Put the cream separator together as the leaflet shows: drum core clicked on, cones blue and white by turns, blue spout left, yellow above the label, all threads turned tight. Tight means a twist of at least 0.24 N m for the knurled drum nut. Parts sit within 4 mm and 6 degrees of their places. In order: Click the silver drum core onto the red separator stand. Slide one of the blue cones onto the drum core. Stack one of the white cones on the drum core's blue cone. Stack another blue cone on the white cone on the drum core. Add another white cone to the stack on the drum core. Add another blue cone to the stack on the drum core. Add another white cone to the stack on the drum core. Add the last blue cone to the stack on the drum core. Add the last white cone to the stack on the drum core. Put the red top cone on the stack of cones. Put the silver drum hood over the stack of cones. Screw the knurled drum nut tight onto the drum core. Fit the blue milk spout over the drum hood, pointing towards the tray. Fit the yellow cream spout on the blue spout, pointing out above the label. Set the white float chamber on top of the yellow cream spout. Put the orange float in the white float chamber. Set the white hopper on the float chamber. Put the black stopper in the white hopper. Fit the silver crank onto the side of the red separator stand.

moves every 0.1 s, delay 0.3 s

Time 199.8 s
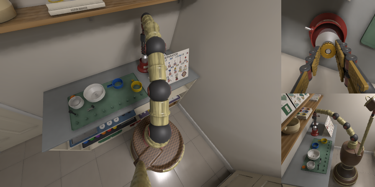C558 R513652472500600499430500428032e520577368

R499498499501558500500
R499498499501558499500
R499498499501559499500
R499498499501559499500
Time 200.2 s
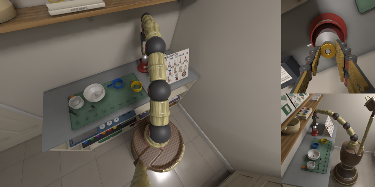C558 R513652472500600499400500504032e521577368

R499498499500558500500
R499498499500558500500
R499498499500558500500
R499498499500558499500
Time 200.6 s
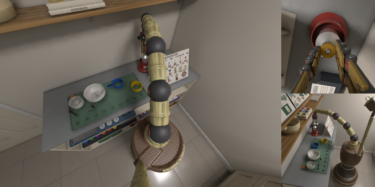C558 R513652472500600500436500577032e521576367

R499498499500559499500
R499498499500559500500
R499498499501558500500
R499498499501558500500
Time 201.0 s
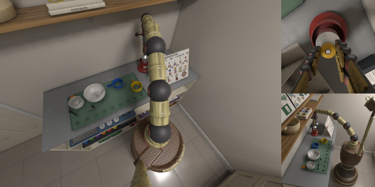C558 R513652472500600500513500599032e521576367

R499498499501558500500
R499498498501546500500
R499498498501524500500
hold
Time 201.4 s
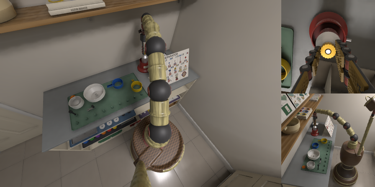C558 R513652472500600499582500557032e521577367

hold
R499498498500501500510
hold
hold
hold
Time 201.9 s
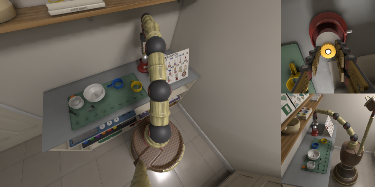C558 R513652472500600500596500529032e521576367

hold
hold
R501498498500496500500
R501498498500478500500
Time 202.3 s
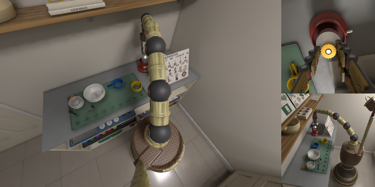C558 R513652472500600500596500528037e521576367

R500498499500458500500
R500498499500447500500
R500498498500445500500
R500498498500445500500
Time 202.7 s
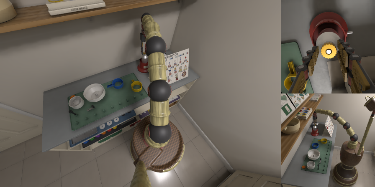C558 R513652472500600500592500540042e521576367

R500498498500445500500
R500498498500445500500
R500498498500444501500
R500498498500444501500
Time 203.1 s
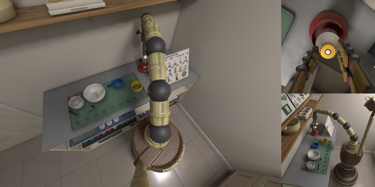C558 R513652472500600499537500593042e521577367

R500498498500445500500
R500498498500445500500
R500498498500445500500
R500498498500445500500
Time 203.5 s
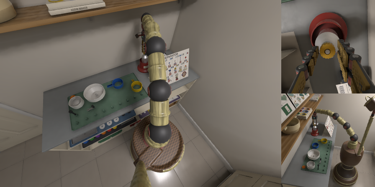C558 R513652472500600500459500591042e521577367

R500498498500445500500
R500498498500445500500
R500498498500445501500
R500498498500445501500
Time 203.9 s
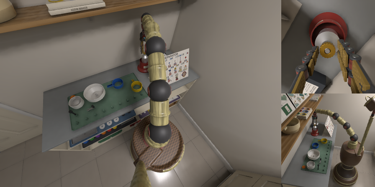C558 R513652472500600500406500534042e521576367

R500498498500445500500
R500498498500445500500
R499498498500445500500
R500498498501445500500
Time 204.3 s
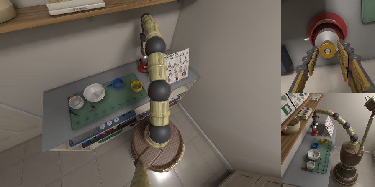C558 R513652472500600500410499457042e521576367

R500498498501449500500
R500498498500467500500
R500498498500487500500
hold
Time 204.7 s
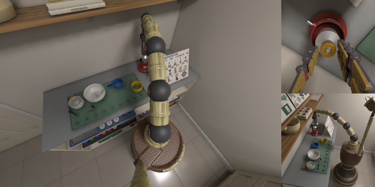C558 R513652472500600500468500405042e521576367

R500498498500500500478
hold
hold
hold
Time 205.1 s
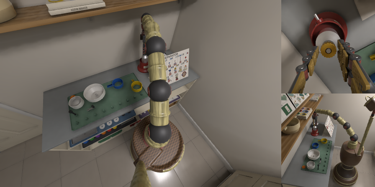C558 R513652472500600500497500400042e521576367

hold
hold
hold
hold
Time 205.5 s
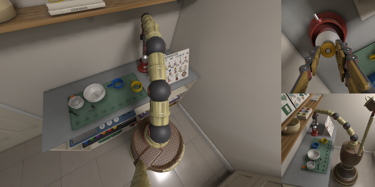C558 R513652472500600500497500400033e521576367

R500498498500504500500
R500498498500522500500
R500498498501542500500
R500498498501552500500
